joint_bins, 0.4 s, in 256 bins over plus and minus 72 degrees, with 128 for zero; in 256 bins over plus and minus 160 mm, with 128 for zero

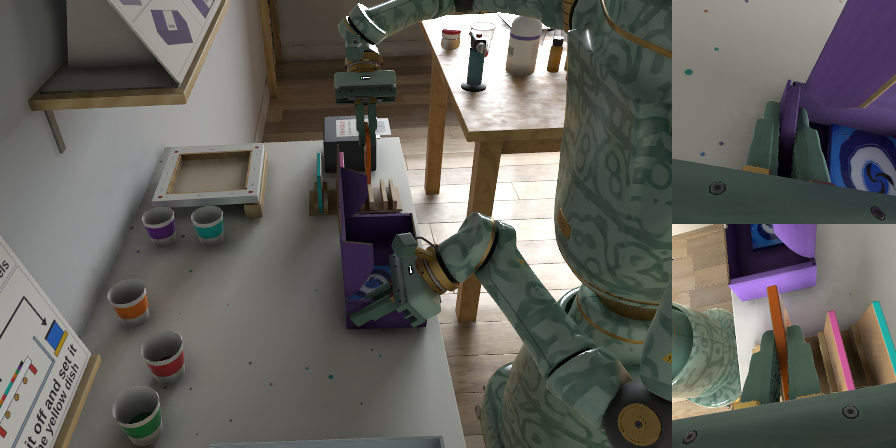R joints 85 61 -81 107 135 -70 -36, 474 -172 942, -1 68 -73, 100 2 0, 8. L joints 35 39 -60 126 20 -95 97, 499 160 832, 81 0 -59, 1 -100 1, 9. Torso joints 271. Base. Camera 509 770 1456, 3 -80 -60, -100 0 -4

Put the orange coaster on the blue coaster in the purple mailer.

131 123 121 155 85 155 156 14 128 128 128 128 128 128 128 17 128 128 128 128
